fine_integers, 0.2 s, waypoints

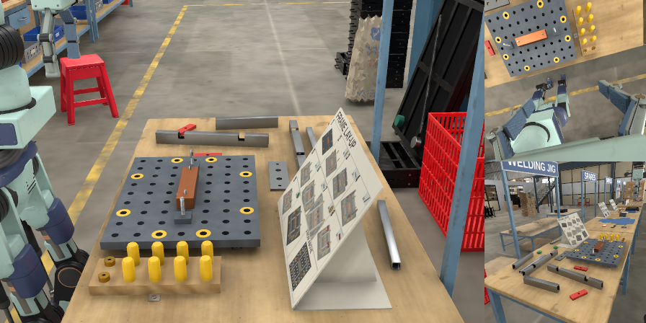R 269 -219 1233, 0 0 -100, 0 -100 0, 138. Base. Camera 634 -1331 1523, 0 91 -42, 100 -1 -2
26887,-21898,123318,-31407,8,-5,13800,0,0,0

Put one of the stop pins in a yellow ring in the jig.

27612,-22249,124418,-31408,6,-5,9798,7,-4,2
